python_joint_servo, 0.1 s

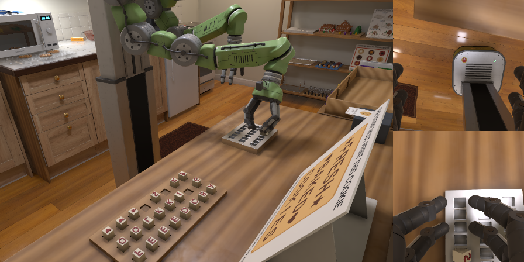R joints -16 17 49 31 102 137 -32, 567 -163 76, -7 -46 -89, -99 16 -1, 25, tips 18 -21 146, 18 20 147, -18 20 147, -18 -20 147. L joints -3 -59 89 85 115 154 -151, 343 182 127, 0 0 -100, 0 -100 0, 126, tips 18 74 147, 18 -74 147, -18 -74 147, -18 74 147. Torso joints 770. Base. Camera 773 -978 486, -42 78 -46, 89 46 -2
right.servo_j([-0.288, 0.294, 0.856, 0.539, 1.781, 2.392, -0.551])
right.gripper.move(0.025)
right.move_thumb(0.018, -0.021, 0.146)
right.move_index(0.018, 0.020, 0.147)
right.move_middle(-0.018, 0.020, 0.147)
right.move_ring(-0.018, -0.020, 0.147)
left.servo_j([-0.060, -1.038, 1.560, 1.484, 2.009, 2.682, -2.643])
left.gripper.move(0.126)
left.move_thumb(0.018, 0.074, 0.147)
left.move_index(0.018, -0.074, 0.147)
left.move_middle(-0.018, -0.074, 0.147)
left.move_ring(-0.018, 0.074, 0.147)
torso.move(0.770)
base.move(0.000, 0.000, 0.000)

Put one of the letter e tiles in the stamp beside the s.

right.servo_j([-0.193, 0.195, 0.927, 0.592, 1.781, 2.362, -0.630])
right.move_middle(-0.018, 0.021, 0.147)
left.servo_j([-0.061, -1.038, 1.559, 1.484, 2.009, 2.681, -2.643])
